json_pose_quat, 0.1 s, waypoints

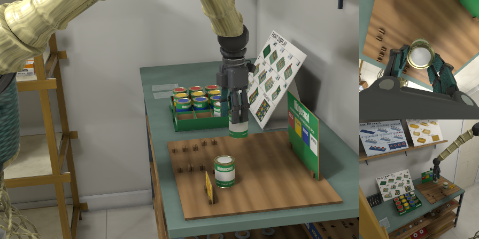R 704 -389 1025, -1 -1 -100, -26 -97 1, 56. Base. Camera -255 -1405 1574, 55 74 -37, 79 -61 -5
{"arm": {"position": [0.704, -0.389, 1.025], "rotation": [0.004, 0.991, -0.131, -0.003], "gripper": 0.056}, "base": [0.000, 0.000, 0.000]}

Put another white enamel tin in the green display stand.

{"arm": {"position": [0.716, -0.360, 1.026], "rotation": [0.001, 0.994, -0.106, 0.001], "gripper": 0.043}, "base": [0.000, 0.000, -0.001]}
